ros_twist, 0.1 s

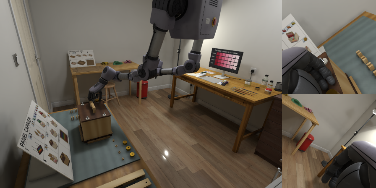R 464 -329 232, 17 -27 -95, 57 -76 32, 12, tips 15 34 124, 22 60 125, 5 61 126, -11 40 66, -27 38 60. L 500 339 188, 0 -1 -100, -34 -94 1, 35, tips 12 -20 125, 22 -70 125, 5 -70 125, -11 -40 66, -27 -38 60. Base. Camera -397 884 669, 60 -70 -39, -75 -66 2

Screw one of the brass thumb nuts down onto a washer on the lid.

right_twist: {linear: {x: 0.000, y: 0.000, z: 0.000}, angular: {x: 0.00, y: 0.00, z: 0.00}}
right_gripper: {position: 0.012}
right_thumb: {thumb_x: 0.000, thumb_y: 0.000, thumb_z: 0.000}
right_index: {index_x: 0.000, index_y: 0.000, index_z: 0.000}
right_middle: {middle_x: 0.000, middle_y: 0.000, middle_z: 0.000}
right_ring: {ring_x: 0.000, ring_y: 0.000, ring_z: 0.000}
right_little: {little_x: 0.000, little_y: 0.000, little_z: 0.000}
left_twist: {linear: {x: -0.007, y: -0.024, z: 0.005}, angular: {x: 0.07, y: 0.01, z: -0.05}}
left_gripper: {position: 0.016}
left_thumb: {thumb_x: 0.011, thumb_y: -0.015, thumb_z: -0.010}
left_index: {index_x: 0.000, index_y: 0.000, index_z: 0.000}
left_middle: {middle_x: 0.000, middle_y: 0.000, middle_z: 0.000}
left_ring: {ring_x: 0.000, ring_y: 0.000, ring_z: 0.000}
left_little: {little_x: 0.000, little_y: 0.000, little_z: 0.000}
cmd_vel: {linear: {x: 0.000, y: 0.000}, angular: {z: 0.00}}
